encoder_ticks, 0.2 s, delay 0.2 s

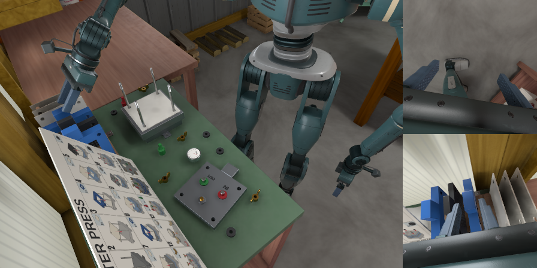R joints 69 73 -74 99 44 -62 -117, 562 -479 1062, 63 -32 -71, -45 -89 1, 34. L joints 6 34 -94 50 -162 15 -24, 97 327 495, -1 -1 -100, 99 -17 -1, 110. Torso joints 488. Camera 853 134 1533, -55 -35 -75, -46 88 -7
2832,2881,1205,3174,2550,1343,718,34,2121,2440,983,2613,207,2221,1770,110,488

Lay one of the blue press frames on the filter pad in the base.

2832,2849,1176,3107,2540,1389,714,34,2122,2432,980,2599,211,2215,1769,110,490
